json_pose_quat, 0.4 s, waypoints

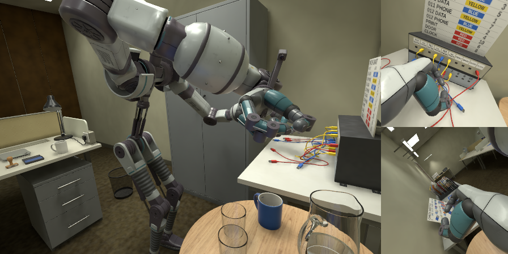R 736 -596 1157, 66 -67 -34, -71 -70 0, 7, tips 24 39 133, 26 78 135, 9 54 93. L 814 213 923, 20 -72 -66, -96 -28 2, 7, tips 25 -39 134, 26 -77 135, 9 -54 93. Base. Camera 702 -926 1251, -41 88 -24, 91 40 -7
{"right": {"position": [0.736, -0.596, 1.157], "rotation": [0.219, 0.757, -0.316, 0.529], "gripper": 0.007, "thumb": [0.024, 0.039, 0.133], "index": [0.026, 0.078, 0.135], "middle": [0.009, 0.054, 0.093]}, "left": {"position": [0.814, 0.213, 0.923], "rotation": [0.256, 0.732, -0.542, 0.323], "gripper": 0.007, "thumb": [0.025, -0.039, 0.134], "index": [0.026, -0.077, 0.135], "middle": [0.009, -0.054, 0.093]}, "base": [0.000, 0.000, 0.000]}

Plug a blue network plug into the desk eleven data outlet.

{"right": {"middle": [0.009, 0.054, 0.092]}, "left": {"position": [0.816, 0.153, 0.905], "rotation": [0.319, 0.596, -0.682, 0.279], "thumb": [0.025, -0.039, 0.133]}}
